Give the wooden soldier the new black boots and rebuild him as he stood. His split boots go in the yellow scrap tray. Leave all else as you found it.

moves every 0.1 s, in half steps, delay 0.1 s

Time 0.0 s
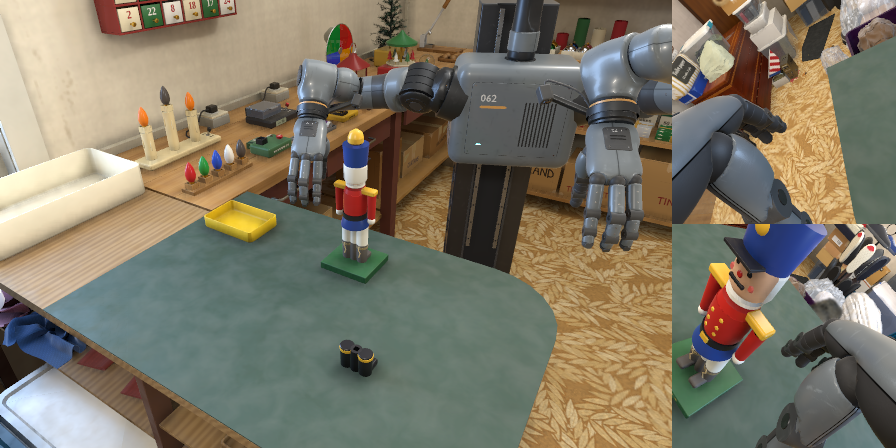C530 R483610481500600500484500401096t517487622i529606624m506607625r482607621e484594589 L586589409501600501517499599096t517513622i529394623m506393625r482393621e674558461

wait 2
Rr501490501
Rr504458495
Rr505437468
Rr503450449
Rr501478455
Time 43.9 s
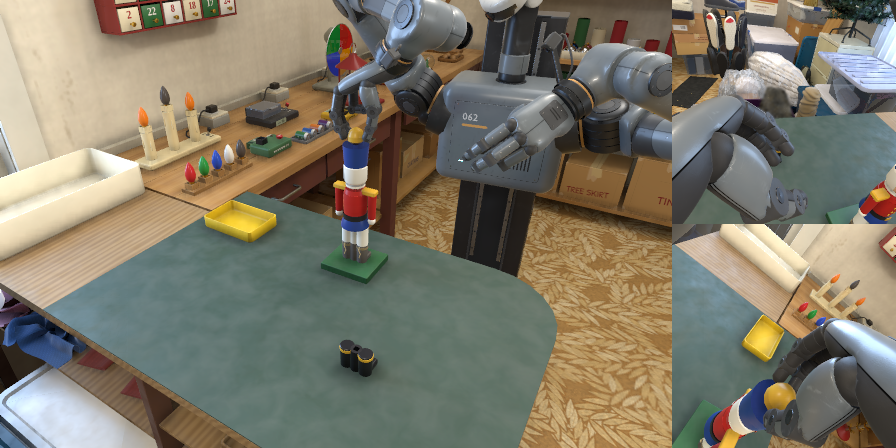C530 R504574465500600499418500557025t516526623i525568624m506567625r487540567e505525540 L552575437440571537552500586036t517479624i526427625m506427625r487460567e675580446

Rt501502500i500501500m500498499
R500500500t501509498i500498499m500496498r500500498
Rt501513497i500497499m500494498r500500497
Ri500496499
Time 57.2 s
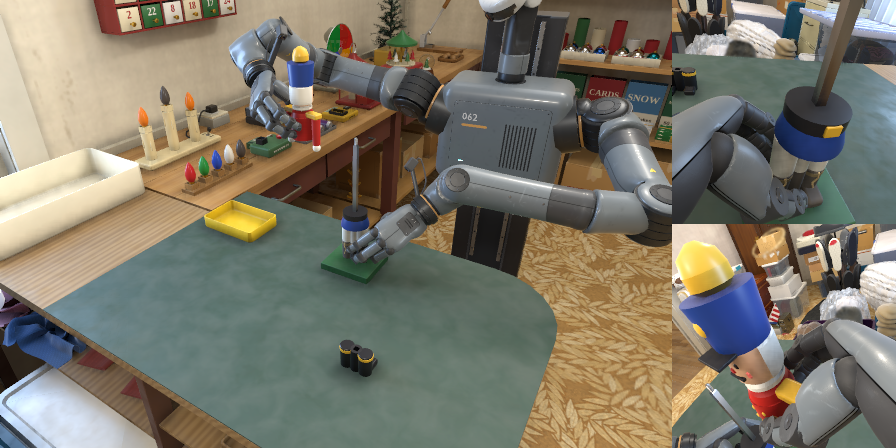C530 R477575481575559469461500408042t516518624i526576625m506576625r486543556e484577597 L507638465440571536551500586036t517479624i526427625m506427625r487460567e633605439

Lm500505500
Lt500495500i500505500m500505500
Lt500496500i500505500m500505500
Lt500496500i500505500m500505500
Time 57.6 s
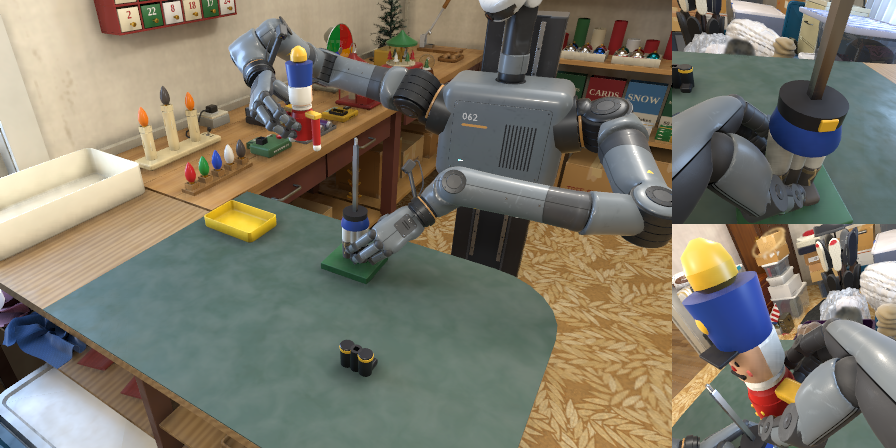C530 R477575481575559469461500408042t518518624i526576625m506576625r486543556e484577597 L506639466439571536551500586024t517473624i525433625m506433625r487460567e632606440

Lt500496500i500505500m500500499
Rt500514498 L499500502t500496500i500503500m500499500
Lt500495500i500499500m500499500
Lt500498500i500499500
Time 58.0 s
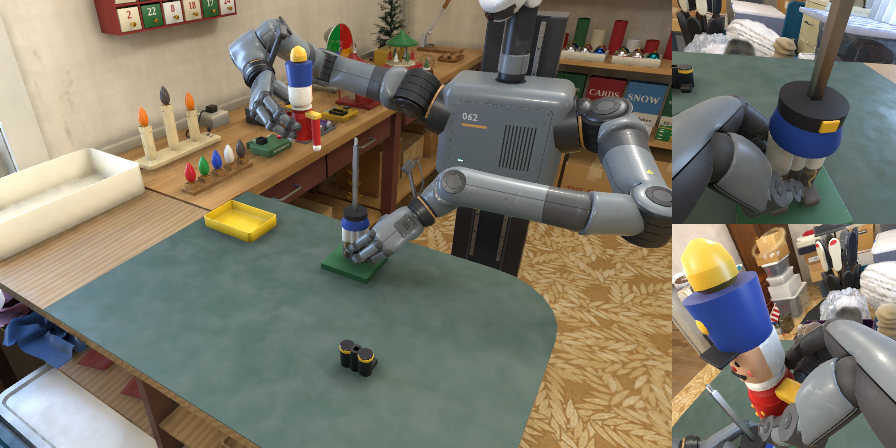C530 R477575481575559469461500408042t517517624i526576625m506576625r486543556e484577597 L506639466439571536551500586017t517469624i525437625m506434625r487460567e632606440

Lt500497499i500505499m500502499
Lt500493497i499508498m500505498r500500497
Lt501490497i499509498m500506498
Lt501490497r500500497
Lr500500497
Lr500500497
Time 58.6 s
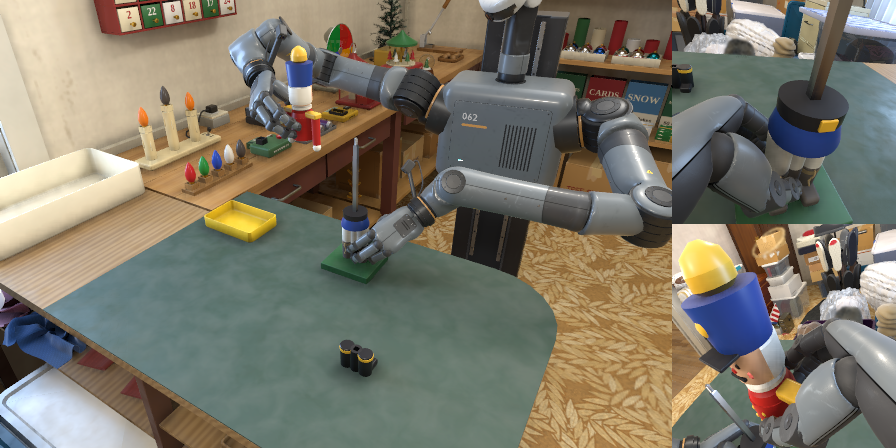C530 R477575481575559469461500408042t516517624i526576625m506576625r486543556e484577597 L506639466439571536551500586014t517467623i525438625m506436624r487460563e632606440

Lr500500497
L502490501r500500497
L502474501
L502450501t502490497r500499498
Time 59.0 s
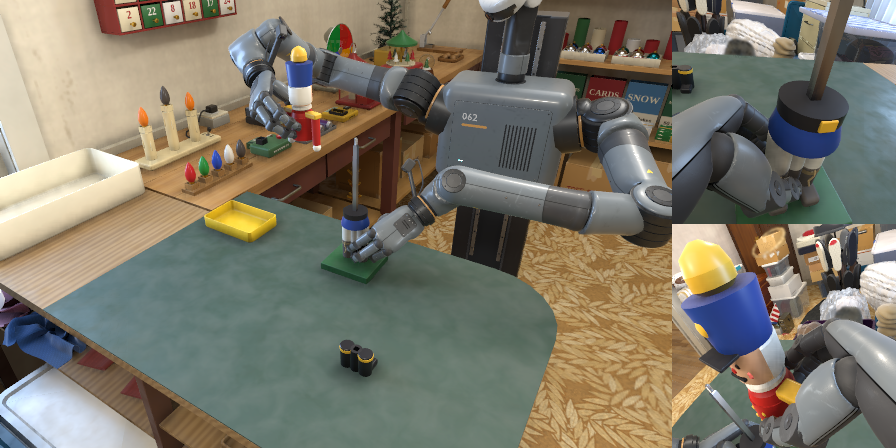C530 R477575481575559469461500408042t516517624i526576625m506576625r486543556e484577597 L506636466439571536551500586014t517467623i525438625m506436624r487460559e632604440

L502428501
L502412501
L502404501i499508497r500499499
L501400502
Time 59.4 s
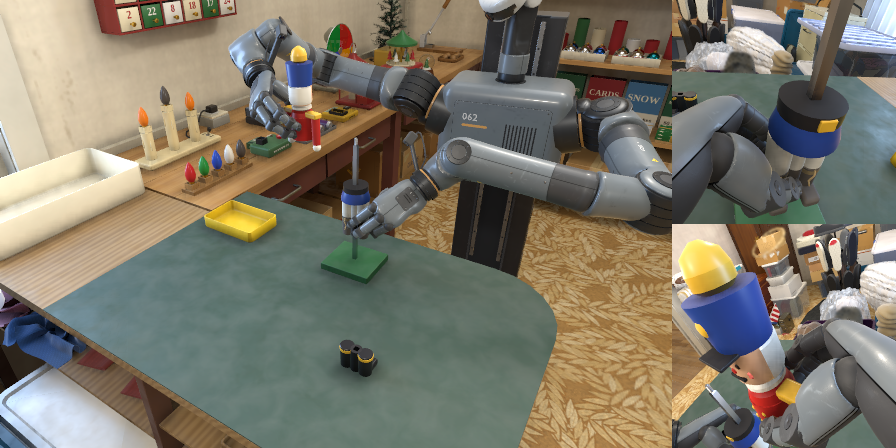C530 R477575481575559469461500408042t516517624i526576625m506576625r486543556e484577597 L506621466439571536551500586014t517467623i525438625m506436624r487459558e631598438

L501400502
L501400502r500499499
L501398502
Rt503514497i500494499 L502400501499502502500
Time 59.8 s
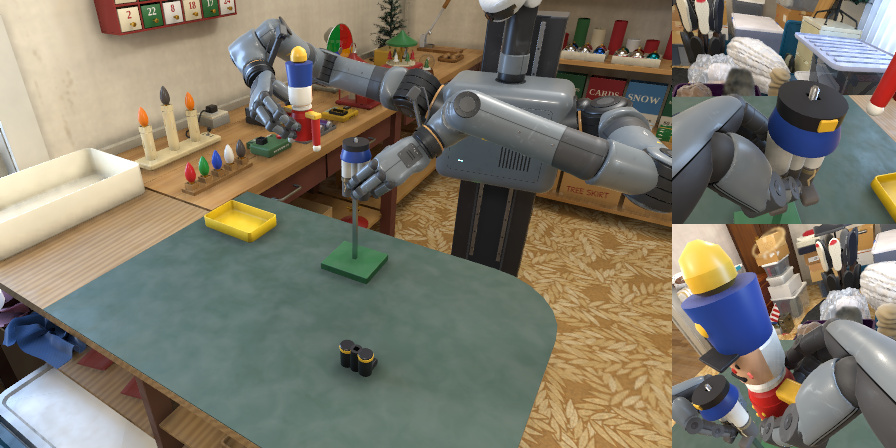C530 R477575481575559469461500408042t516517624i526576625m506576625r486543556e484577597 L506600466440571536551500586014t517467623i525437625m506436624r486457557e629587438

L502400501
L503400503
L503404503
L501414498
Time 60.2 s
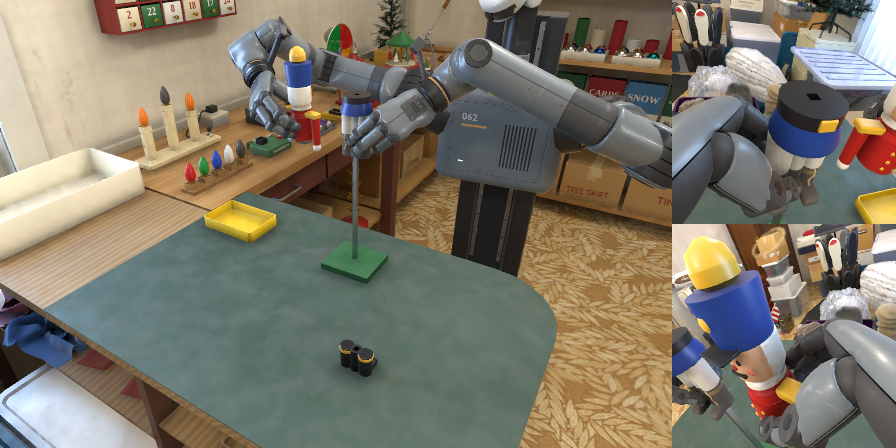C530 R477575481575559469461500408042t518518623i526577625m506576625r486543556e484577597 L506578466439571536551500586014t517467623i525438625m506436624r486457557e626577439

L498430493502500501500
L492456477
Rt500514498 L481482456
L470498434e479514503
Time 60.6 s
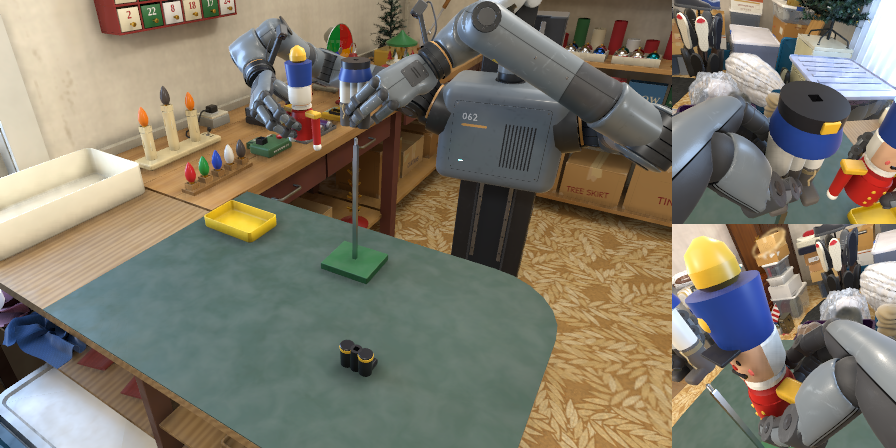C530 R477575481575559469461500408042t518518623i526577625m506576625r486543556e484577597 L504565462440571537551500586014t517468623i525438625m506437624r486457557e623570441

L463508415500498500500
L459514406
L456524408
L461542415
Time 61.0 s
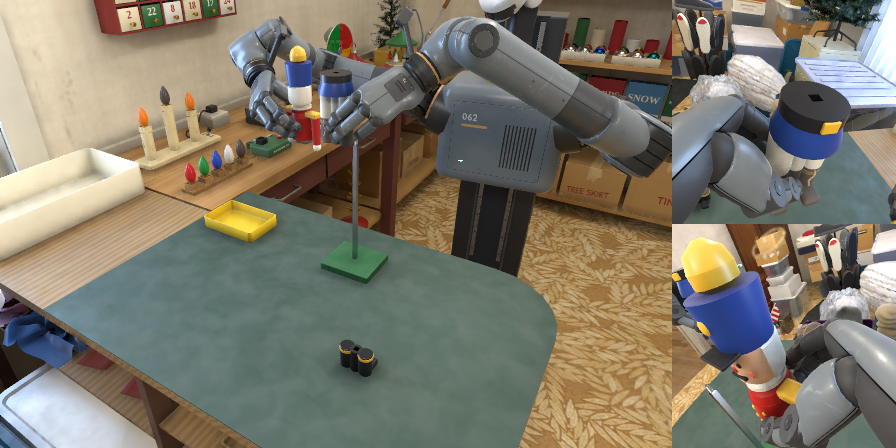C530 R477575481575559469461500408042t517518623i526576625m506576625r486543556e484577597 L495567444440571537551499586014t517468623i525438625m506437624r486457557e618573442

L469564430
L479584449
L487598472
L495602488
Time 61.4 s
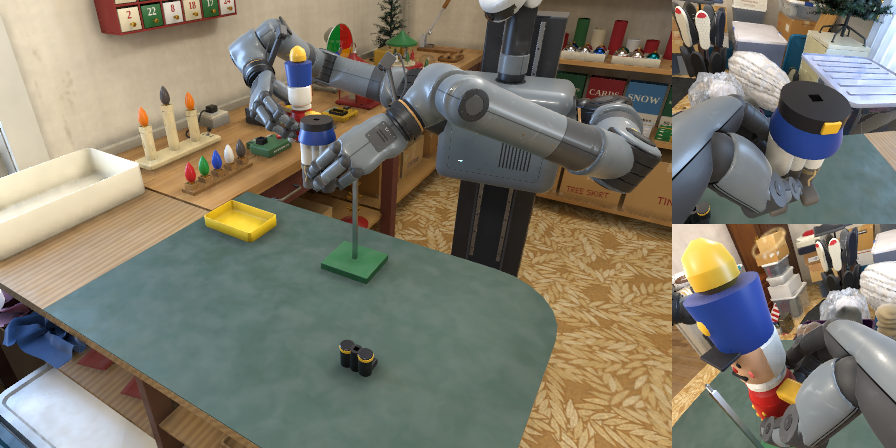C530 R477575481575559469461500408042t516518623i526576625m506576625r486543556e484577597 L489585430439571536551499586014t517468623i525438625m506437624r486457557e614583442

L499604498
L502606501
L502606501
L502604499e508556502
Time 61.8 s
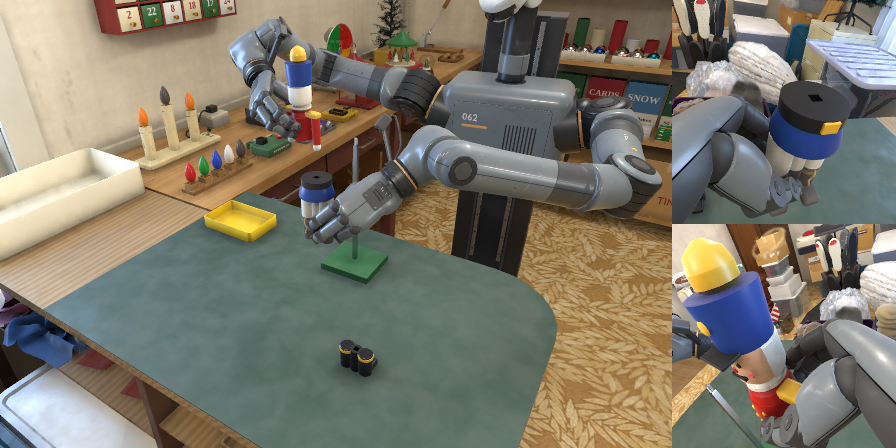C530 R477575481575559469461500408042t516518623i526576625m506576625r486543556e484577597 L488606430439571536551500586014t517468623i525438625m506437624r486457557e617592441

L500604500
L500602500
L502592501
L502574501
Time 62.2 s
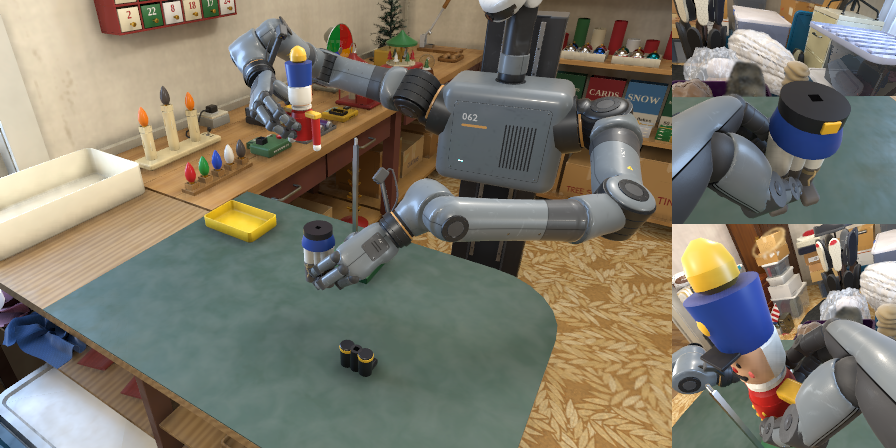C530 R477575481575559469461500408042t516518623i526576625m506576625r486543556e484577597 L488629429439570536551500586014t517468623i525438625m506437624r486457557e618603442

L502554501
L500540500
L499532502
L501522502t501494499i500504499m500501500
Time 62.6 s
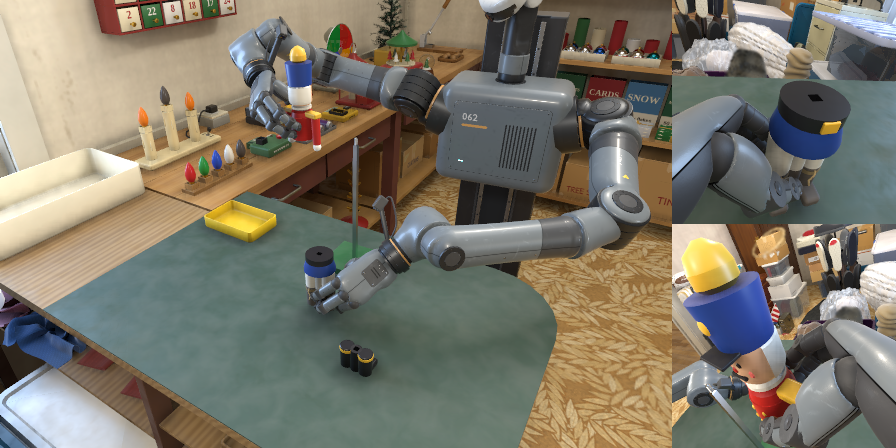C530 R477575481575559469461500408042t516518623i526576625m506576625r486543556e484577597 L488641430439570536551500586014t517468623i525438625m506437624r486457557e619609444

L502510501t500499500i500501500m500501500
Lt500501500i500499500m500499500
Lt500501500i500498500m500498500
Lt500502500i500498500m500497500
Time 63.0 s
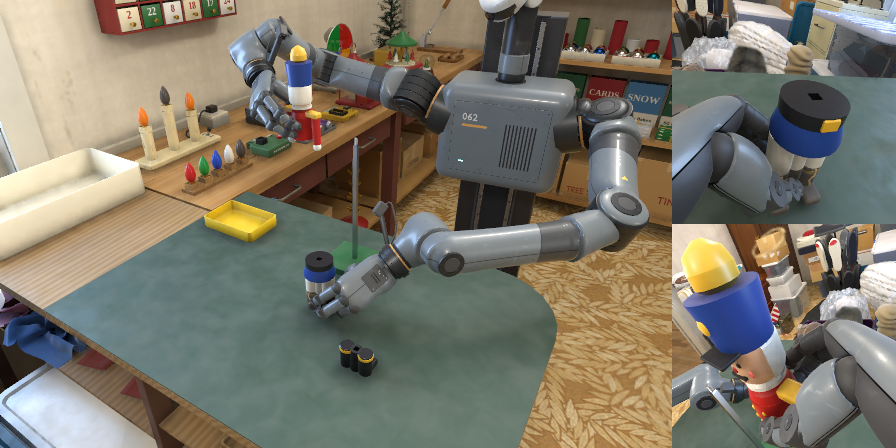C530 R477575481575559469461500408042t516518623i526576625m506576625r486543556e484577597 L489643430439570536551500586017t517469624i525436625m506436624r486457557e619610444

Lt500503500i500498500m500497500
Lt500509500i501492500m500492500r500501503
Lm500494500r500502506
Lt500506500r500503507
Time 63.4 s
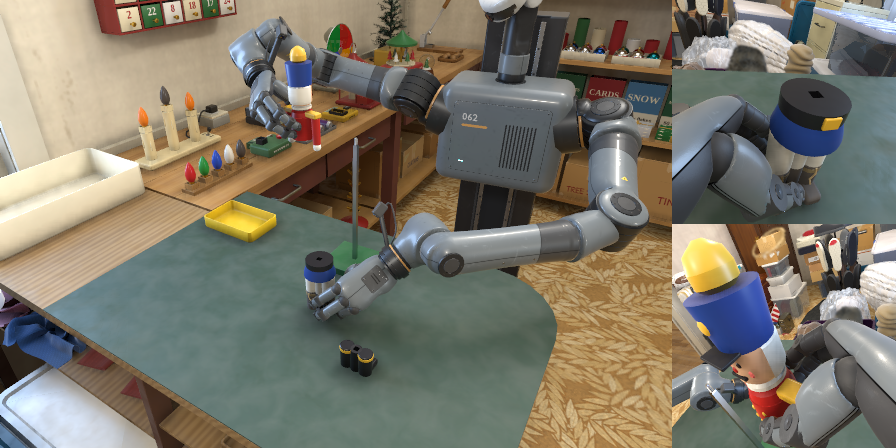C530 R477575481575559469461500408042t516518623i526576625m506576625r486543556e484577597 L489643430439570536551500586031t517476624i526429625m506428624r487458560e619611444

Lt500503500r500501505
Li500499500r500500504
L507490496
Rt503514498 L517480490r500500502
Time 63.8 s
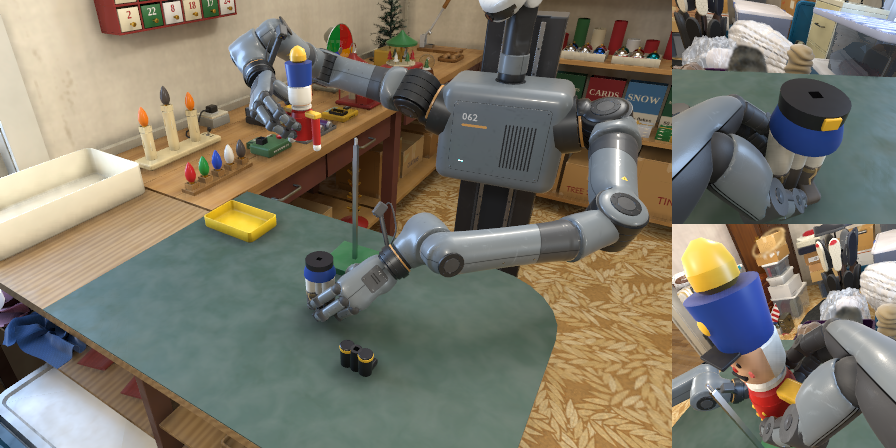C530 R477575481575559469461500408042t516518623i526576625m506576625r486543556e484577597 L489643430439570536551499586035t517479624i526427625m506427624r487460565e619610444

L527468482
L538458475
L543460462
L543470449
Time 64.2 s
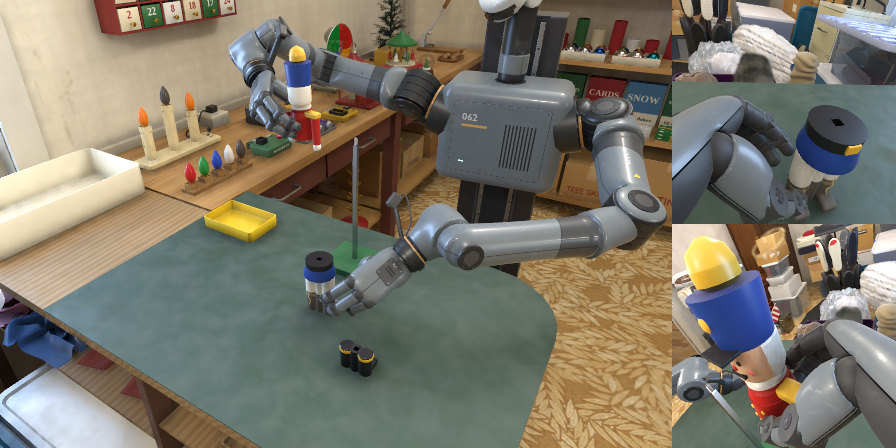C530 R477575481575559469461500408042t518518623i526577625m506576625r486543556e484577597 L495635425439570536551500586035t517479624i526427625m506427624r487460566e624608442

L538482434501502498500
L535494422
Rt500514498 L535500416500502500500
L537502415
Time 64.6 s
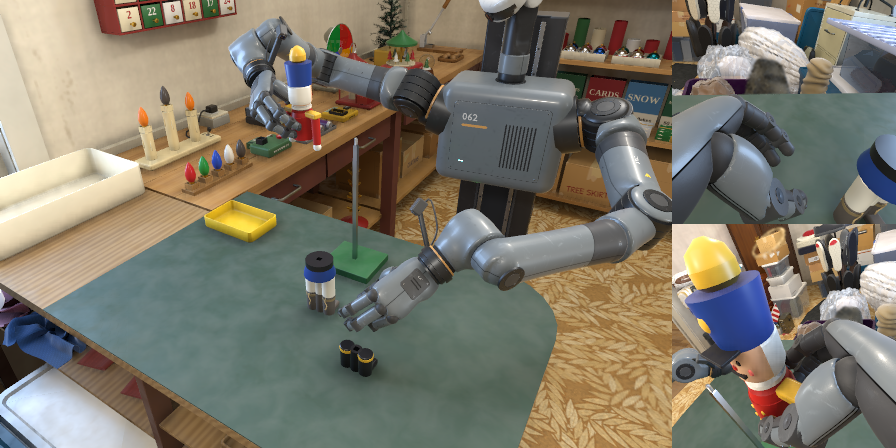C530 R477575481575559469461500408042t518518623i526577625m506576625r486543556e484577597 L504632410440571537552499586035t517479624i526427625m506427624r487460566e629607441

L533500424499502502500
L528500435
L521502452
L515500467498500499500
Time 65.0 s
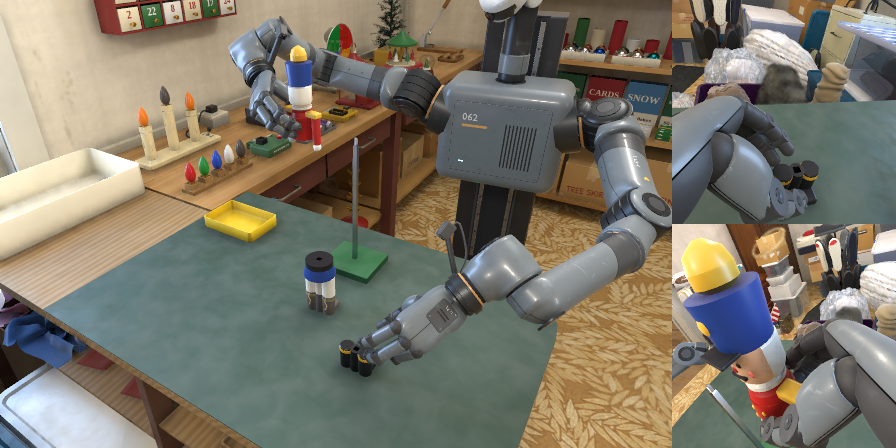C530 R477575481575559469461500408042t517518624i526576625m506576625r486543556e484577597 L510632393440570538553499585035t517479624i526427625m506427624r487460566e628609441

L509498482
hold
L500500500500500500500
hold
hold
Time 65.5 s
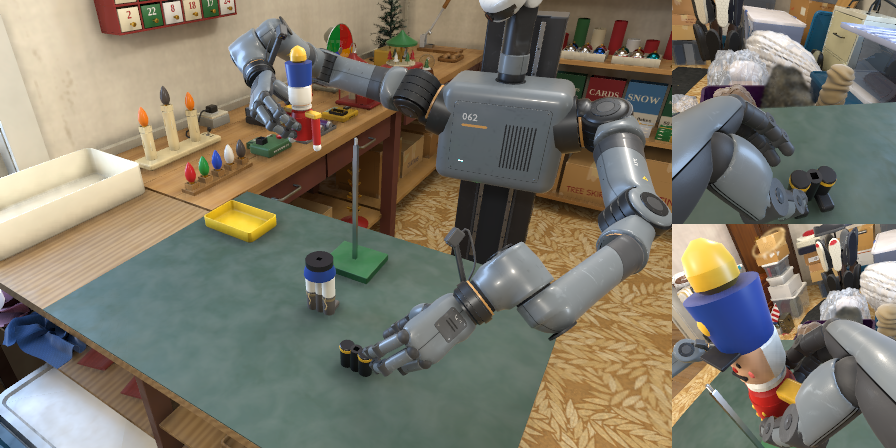C530 R477575481575559469461500408042t517518624i526576625m506576625r486543556e484577597 L512632390440571538553500585035t517479624i526427625m506427624r487460566e627609441

L492510500500504500500
L481524501500508500500
L473534507
L469536515
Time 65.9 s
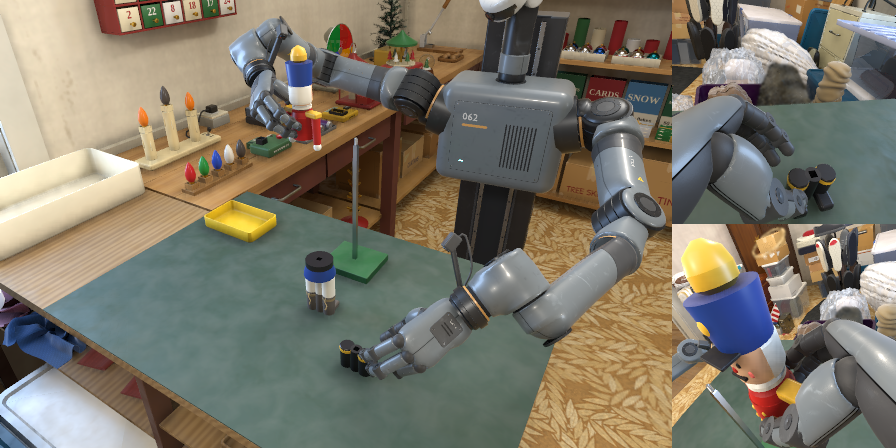C530 R477575481575559469461500408042t517518624i526576625m506576625r486543556e484577597 L510635390441571540556500583035t517479624i526427625m506427624r487460566e623609443

L473532516500500500500
L479526515t500498500i500502500m500501500
L487516509t500495500i499506500m500505500
L497508503t500495500
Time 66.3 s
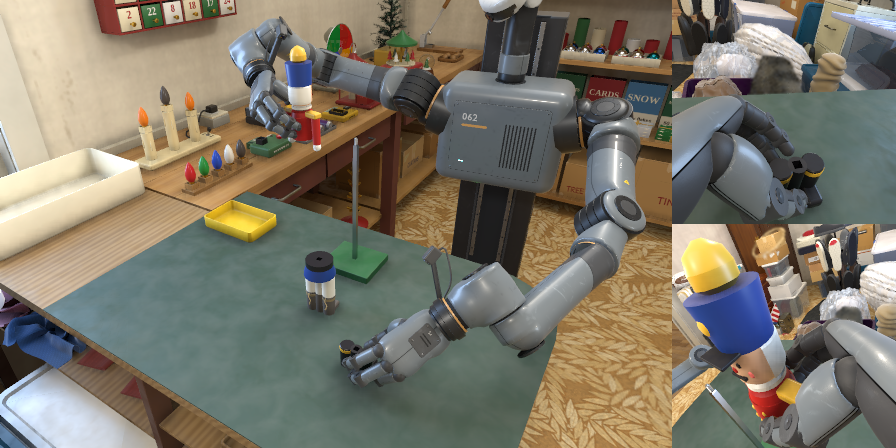C530 R477575481575559469461500408042t517518624i526576625m506576625r486543556e484577597 L504642393442571540556500583035t517479624i526427625m506428624r487460566e618612445

Lt500495500i499506500m500505500
Lt500496500i499506500m500505500
Lt500496500i499506500m500505500
Lt500496500i499506500m500505500
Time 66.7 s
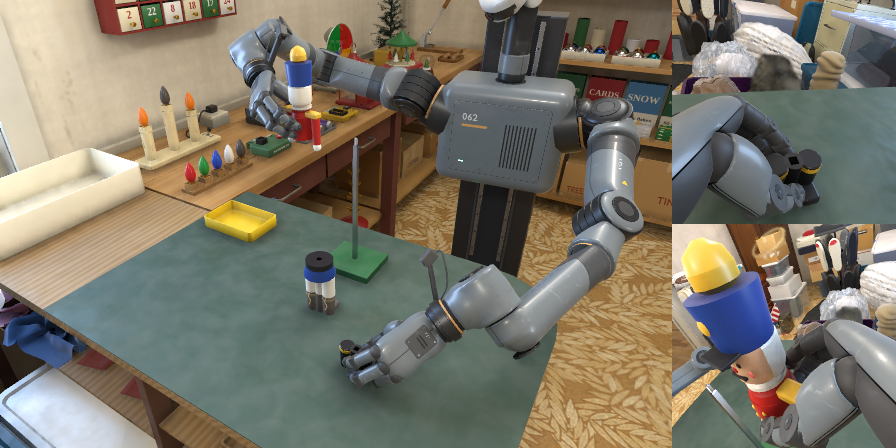C530 R477575481575559469461500408042t517518624i526576625m506576625r486543556e484577597 L503643394442571540556500583022t517473624i525435625m506434624r487460566e617612445

L498500501t500496500i499506500m500505500
Lt500501500i500502499m500505500
Lt500498499i500503499m500501500
Lt501492498i500505498m500501499r500500499
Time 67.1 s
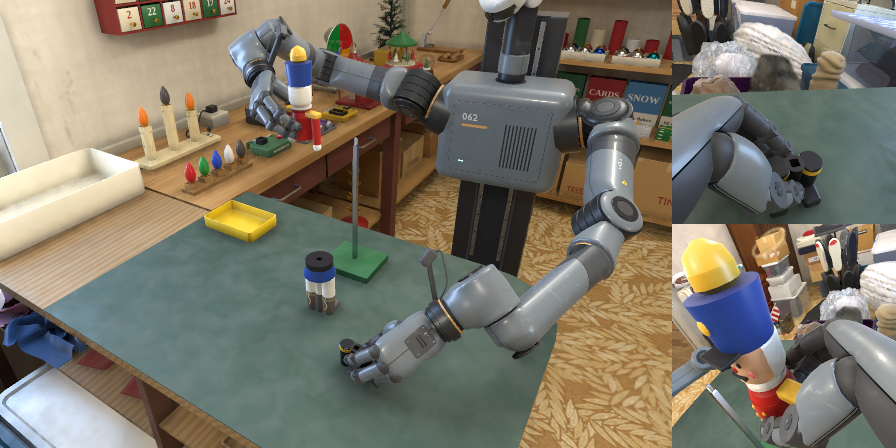C530 R477575481575559469461500408042t517518624i526576625m506576625r486543556e484577597 L503643394442571540556500583016t517472624i525440625m506439625r487460566e617612445

Lt501487497i499506498m500502498r500500497
L502492501t501486497i499507498m500504498
L502476501r500500497
L500454500i499508498r500500497
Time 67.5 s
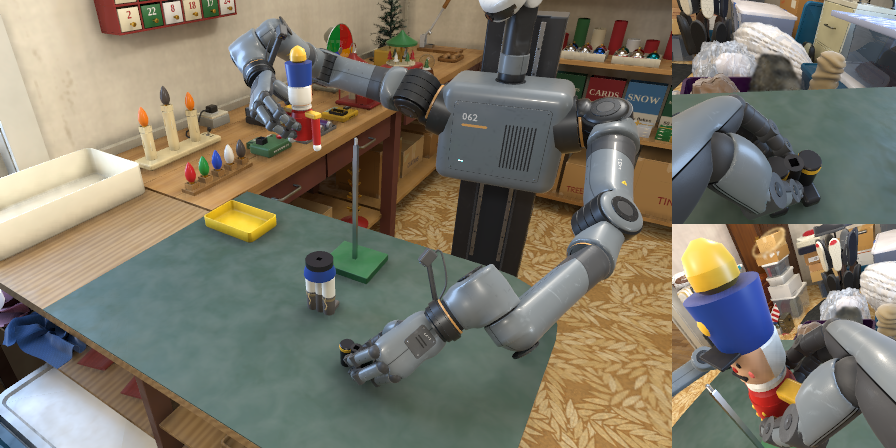C530 R477575481575559469461500408042t517518624i526576625m506576625r486543556e484577597 L503642394442571540556500583013t517470624i525440625m506440624r487460564e617612445

L500432500r500500497
L500412500r500500497
L502402501
L502394501r500499497
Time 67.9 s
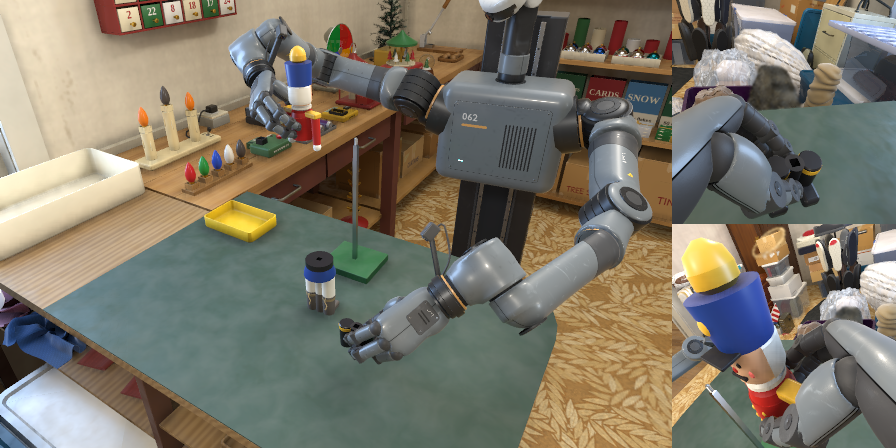C530 R477575481575559469461500408042t517518624i526576625m506576625r486543556e484577597 L503629394442571540556500583013t516470624i525440625m506440624r487460560e618605443

L500394500
L500392500
L499396502r500499499
L500396506
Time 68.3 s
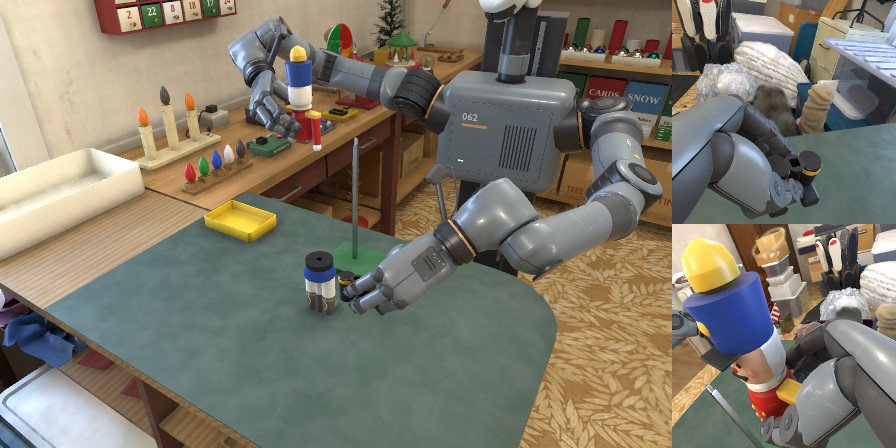C530 R477575481575559469461500408042t517518624i526576625m506576625r486543556e484577597 L503606394442571540556500583013t516470624i525440625m506440624r487459558e617593441

L500396515
L501398527
L503408544
L504418561e517472498
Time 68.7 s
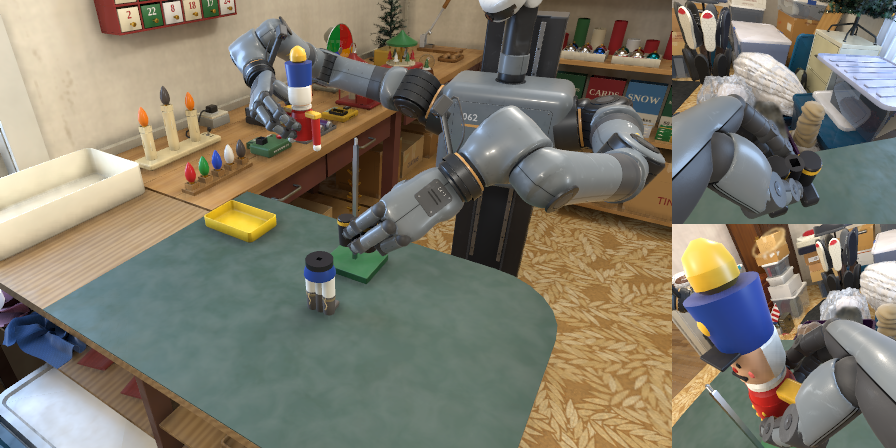C530 R477575481575559469461500408042t517518624i526576625m506576625r486543556e484577597 L503583397442571540556500583013t516470624i525440625m506440624r487458557e615581442

L505434576500498500500
L503450590
L503468598
L504480602
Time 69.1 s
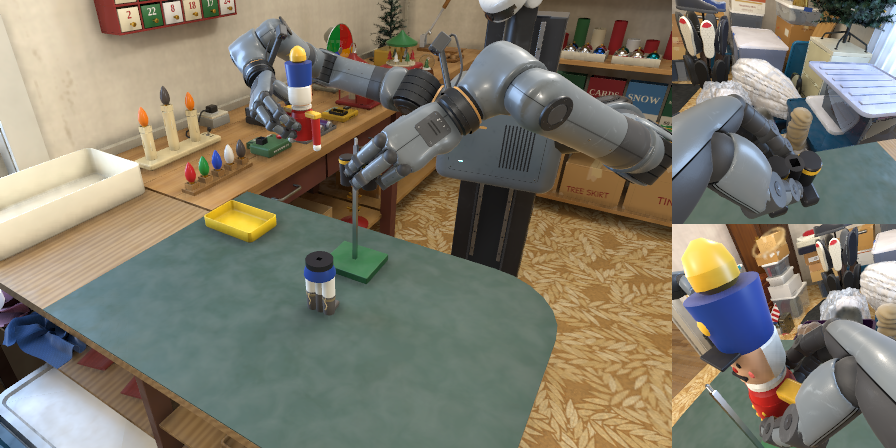C530 R477575481575559469461500408042t517518624i526576625m506576625r486543556e484577597 L504568416441571539555500584013t516470624i525440625m506440624r487458557e622575441

L504490602
L503496604
L503496606
L504496602
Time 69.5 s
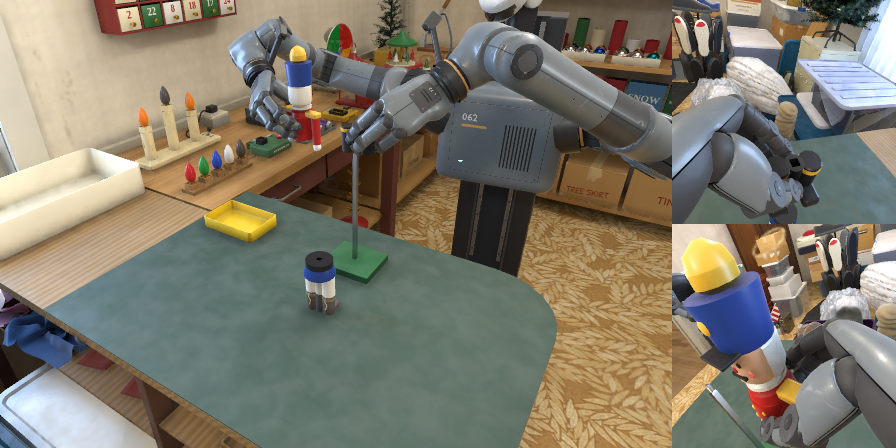C530 R477575481575559469461500408042t517518624i526576625m506576625r486543556e484577597 L505566436441571539555500583013t516470624i525440625m506440624r487458557e626573440

L504498602500500500500
L504498594
Rt503514498m500493498 L503498575
L503506552
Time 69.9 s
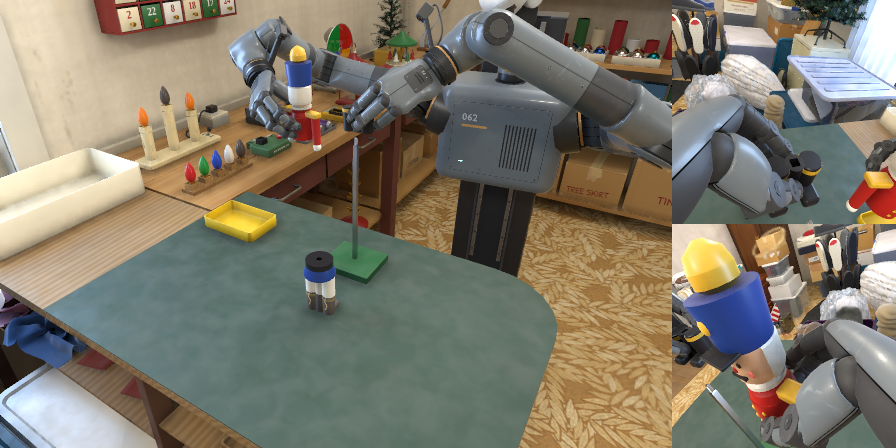C530 R477575481575559469461500408042t517518624i526576625m506576625r486543556e484577597 L506566460441571538555500584013t516470624i525440625m506440624r487458557e626568441

L501516527
L501518511
L501510502
Lt503488496r500499499
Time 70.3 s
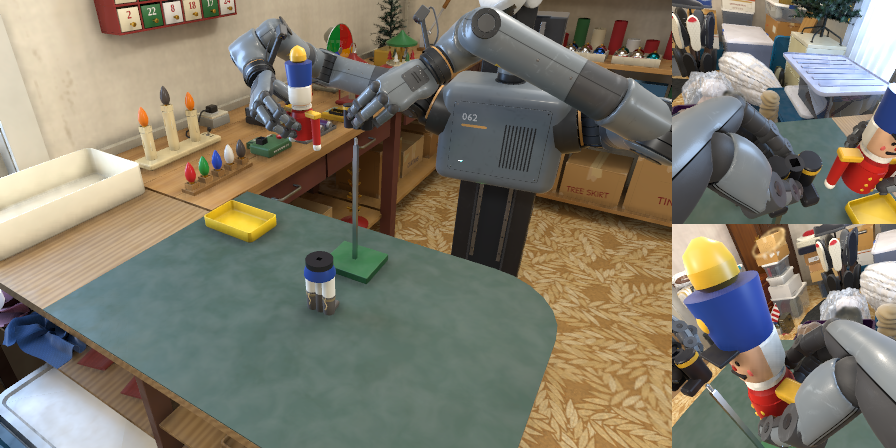C530 R477575481575559469461500408042t518517624i526577625m506575625r486543556e484577597 L506568466441571539555500584013t516470624i525440625m506440624r487458557e626568441

Rt500514498
hold
hold
hold
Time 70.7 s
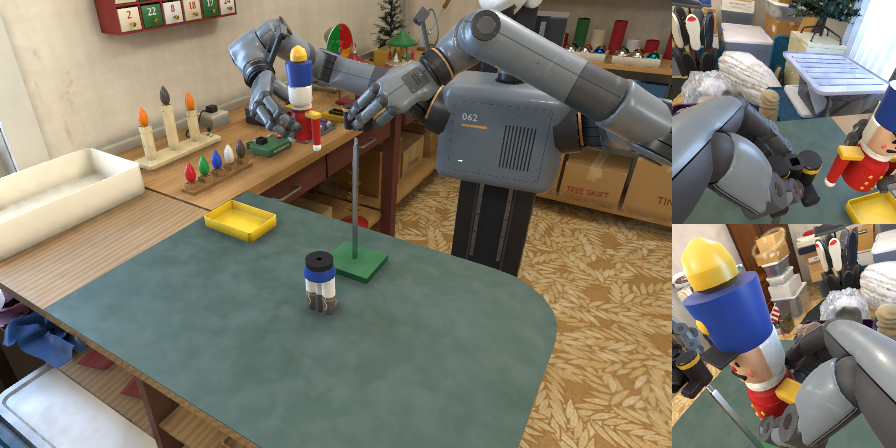C530 R477575481575559469461500408042t517517624i526576625m506576625r486543556e484577597 L506569466441571539555500584013t517470623i525440625m506440624r486457556e626568441

hold
L498500499501502502500
L497502497500504506500
L497504497500504506500
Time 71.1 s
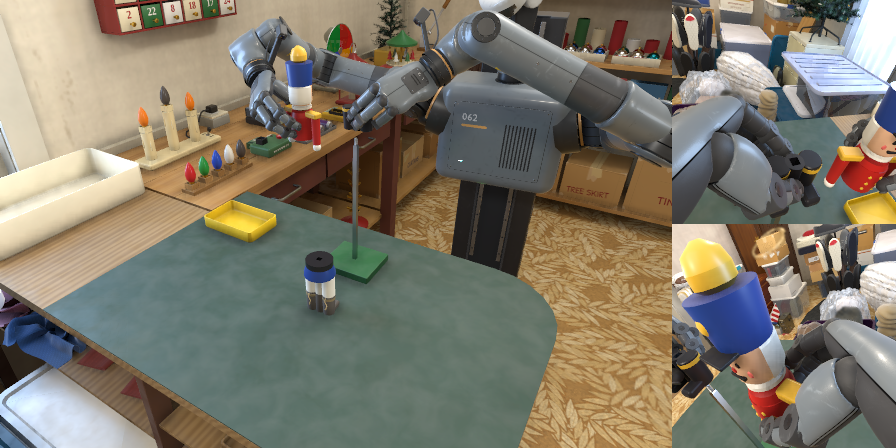C530 R477575481575559469461500408042t517517624i526576625m506576625r486543556e484577597 L505569465441570540556500583013t517470623i525440625m506440624r486457556e626569441

L497504497502504507500
L499506498
L500508500
L500510500
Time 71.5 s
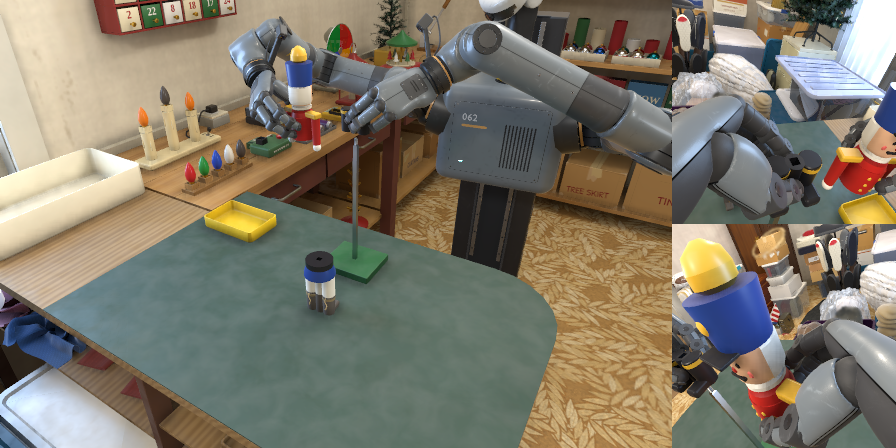C530 R477575481575559469461500408042t517517624i526576625m506576625r486543556e484577597 L505570465439567542558501582013t517470623i525440625m506440624r486457556e627571440

L500510500
L502510501
L502510501
L500512500t501488497i499509497m500503499
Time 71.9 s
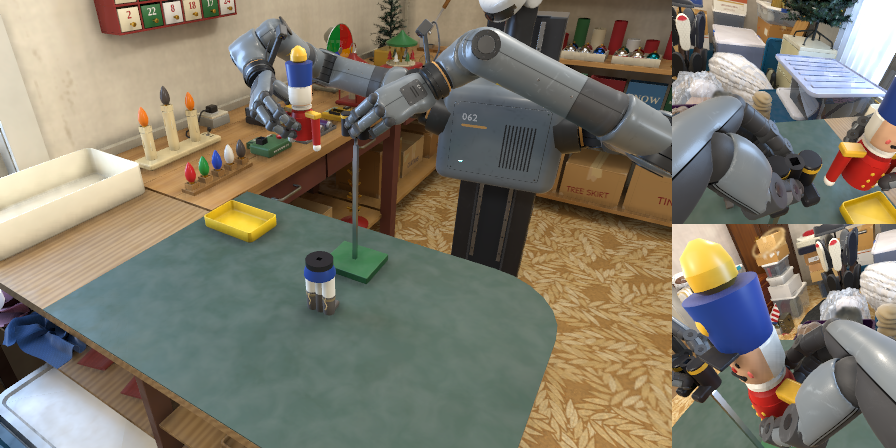C530 R477575481575559469461500408042t517517624i526576625m506576625r486543556e484577597 L505572465439567542558501582013t517470623i525440625m506440624r486457556e628572440

L500510500
L500510500
L502510501
L502512501
